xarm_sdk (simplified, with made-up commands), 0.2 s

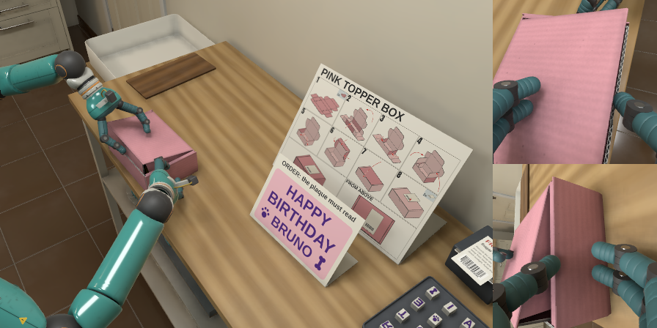R 556 -134 62, 48 74 -48, 4 -56 -83, 27, tips 0 -22 145, 12 23 146, -12 23 146. L 527 4 100, 31 -61 -73, -95 -27 -18, 68, tips 0 43 146, 12 -38 147, -12 -46 146. Base. Camera 240 -939 912, 41 60 -69, 83 -56 0
right.set_servo_cartesian([555.7, -133.8, 62.3, -119.8, -17.2, -23.1])
right.set_gripper_position(185)
right.move_thumb(0.0, -21.7, 145.4)
right.move_index(11.5, 22.8, 146.4)
right.move_middle(-11.5, 22.9, 146.3)
left.set_servo_cartesian([527.5, 3.9, 99.7, -166.0, -41.2, -83.6])
left.set_gripper_position(461)
left.move_thumb(0.0, 43.3, 145.7)
left.move_index(11.5, -38.3, 146.8)
left.move_middle(-11.5, -46.0, 146.4)
base.move(0.0, 0.0, 0.0)

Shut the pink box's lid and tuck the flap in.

right.set_servo_cartesian([556.8, -135.8, 67.3, -120.0, -17.3, -23.0])
right.set_gripper_position(165)
right.move_thumb(0.0, -19.0, 144.7)
right.move_index(11.5, 22.1, 146.3)
right.move_middle(-11.5, 23.0, 146.3)
left.set_servo_cartesian([521.1, 5.0, 94.4, -177.2, -40.6, -75.8])
left.set_gripper_position(582)
left.move_thumb(0.0, 53.3, 145.7)
left.move_index(11.5, -50.7, 146.4)
left.move_middle(-11.5, -52.0, 146.4)
base.move(-0.1, 0.1, 0.0)
